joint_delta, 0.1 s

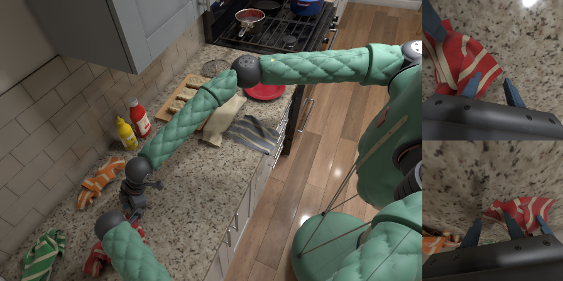R joints 90 -10 -105 56 -90 50 16, 902 400 477, 28 37 -89, -80 60 0, 50. L joints 92 62 -104 91 90 -78 -84, 814 517 470, 0 1 -100, -93 38 0, 50. Torso joints 719. Base. Camera 411 681 1366, 28 -58 -76, -94 -33 -8

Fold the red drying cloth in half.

R504522510533513508460500 L498503505507498497416500 B500500500
